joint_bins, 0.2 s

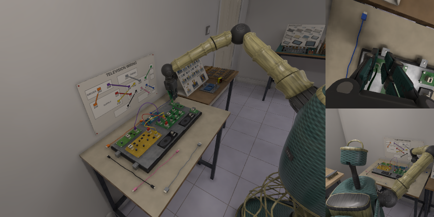R joints 136 46 23 89 114 74 136, 761 -537 92, -11 -21 -97, -90 44 1, 18. Torso joints 518. Base. Camera 584 549 718, 20 -81 -55, -98 -20 -7

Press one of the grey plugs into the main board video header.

138 134 134 125 134 137 120 41 128 128 128 128
